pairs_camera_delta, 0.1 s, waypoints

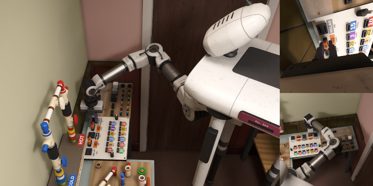R -248 142 1486, -2 75 66, 100 3 -1, 16. Base. Camera 1156, 1 -75 -66

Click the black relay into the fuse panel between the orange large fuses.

position x=+37 y=-67 z=+59 rotation rx=+0.3 ry=-0.5 rz=+0.2 grip=+26 | base forward=+0 left=+0 turn_left=+0.0
